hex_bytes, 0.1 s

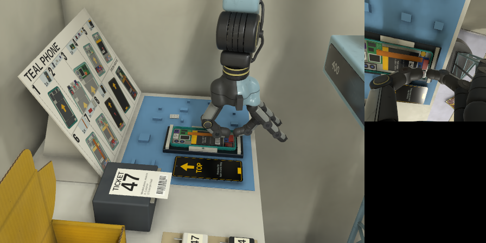R 135 582 816, 4 100 5, 100 -5 7, 5, tips 0 -17 157, 30 121 160, 0 12 159, -30 119 162. Camera 618, 1 55 83, 100 -2 0

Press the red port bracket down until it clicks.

81380080081C802649FFF80085F7DF8007D98178007797C18007DC822
